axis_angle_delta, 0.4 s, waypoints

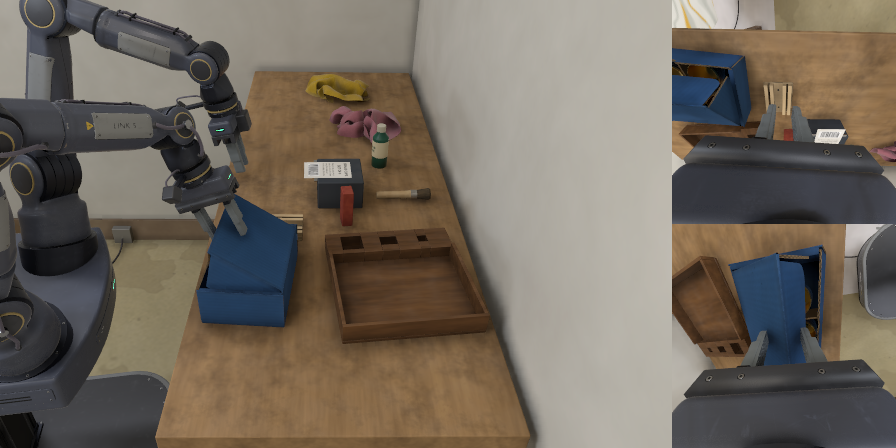R 442 -65 140, 36 -9 -93, -90 23 -37, 46. L 475 144 167, 21 -5 -98, 22 98 0, 22. Base. Camera 483 -943 772, 15 80 -58, 99 -17 2

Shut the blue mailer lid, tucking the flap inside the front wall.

right position: -0.5 0.0 -1.2; rotation: -0.25 -0.97 -0.05 4.1; gripper: 4.5
left position: 0.0 0.0 0.0
base: 0.0 0.0 0.0
